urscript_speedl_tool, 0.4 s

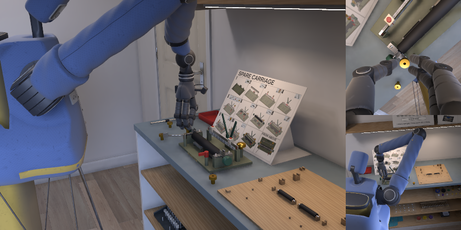R 38 498 1462, 0 100 1, -48 1 -88, 24, tips 0 -24 177, 15 23 178, -15 23 178. Base. Camera 597, -1 30 95, 100 5 0

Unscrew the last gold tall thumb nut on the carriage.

speedl(in_tool([0.004, 0.002, 0.000, 0.00, 0.00, 1.82]), a=5)
rq_move(214)
set_thumb([0.000, 0.000, 0.000])
set_index([0.000, 0.000, 0.000])
set_middle([0.000, 0.000, 0.000])
set_base([0.000, 0.000, 0.000])
